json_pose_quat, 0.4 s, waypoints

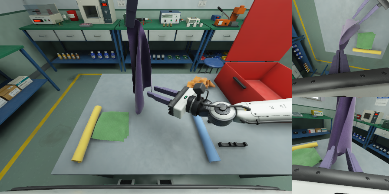R 469 -35 981, 63 73 -26, 76 -65 0, 39. L 505 45 1236, 29 25 -92, -94 -9 -32, 2. Base. Head 0 48. Camera 149 0 1299, 67 0 -74, 0 -100 0
{"right": {"position": [0.469, -0.035, 0.981], "rotation": [0.252, -0.721, -0.331, -0.555], "gripper": 0.039}, "left": {"position": [0.505, 0.045, 1.236], "rotation": [0.192, -0.738, 0.646, -0.029], "gripper": 0.002}, "base": [0.000, 0.000, 0.000], "head": [-0.002, 0.839]}

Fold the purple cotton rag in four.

{"right": {"position": [0.471, -0.033, 0.981], "rotation": [0.252, -0.721, -0.330, -0.555]}, "left": {"position": [0.505, 0.045, 1.235], "gripper": 0.000}}
